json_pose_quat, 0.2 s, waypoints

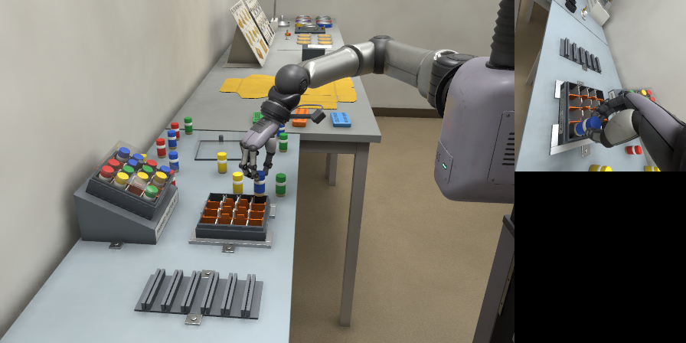R 447 -136 100, 0 0 -100, 71 71 0, 16, tips 12 24 105, 20 52 106, 5 53 105, -8 36 47. Base. Camera 367 752 533, 9 -90 -43, -100 -9 0
{"arm": {"position": [0.447, -0.136, 0.100], "rotation": [0.001, 0.384, 0.923, -0.001], "gripper": 0.016, "thumb": [0.012, 0.024, 0.105], "index": [0.020, 0.052, 0.106], "middle": [0.005, 0.053, 0.105], "ring": [-0.008, 0.036, 0.047]}, "base": [0.000, 0.000, 0.000]}

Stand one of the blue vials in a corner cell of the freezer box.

{"arm": {"position": [0.447, -0.137, 0.098], "rotation": [-0.002, 0.386, 0.923, -0.001], "gripper": 0.002, "thumb": [0.014, 0.040, 0.100], "index": [0.018, 0.043, 0.103], "middle": [0.005, 0.047, 0.103]}}
